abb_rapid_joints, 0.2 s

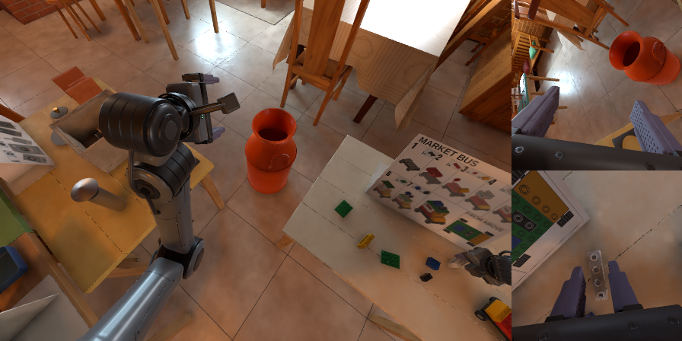R joints 51 101 -106 90 -26 -12 -29, 200 -745 49, 12 -33 -94, -94 -35 0, 32. L joints 35 -9 -17 126 5 -110 101, 540 74 481, 74 -27 -61, -64 -2 -77, 94. Torso joints 426. Base. Camera 222 -3 799, 44 -2 -90, -5 -100 0
T_ROB_R: MoveAbsJ [51.0,101.1,-105.5,90.4,-26.3,-11.6,-29.2], vmax, fine, tool0;
T_ROB_R: g_MoveTo 32.0;
T_ROB_L: MoveAbsJ [35.3,-9.3,-17.2,126.1,5.4,-110.2,100.6], vmax, fine, tool0;
T_ROB_L: g_MoveTo 94.0;
Set_torso [426.5];
Set_base [0.0,0.0,0.0];

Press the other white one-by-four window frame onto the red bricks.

T_ROB_R: MoveAbsJ [50.5,100.2,-106.5,89.7,-24.3,-11.3,-28.8], vmax, fine, tool0;
T_ROB_R: g_MoveTo 0.0;
Set_base [-0.1,-0.1,0.0];
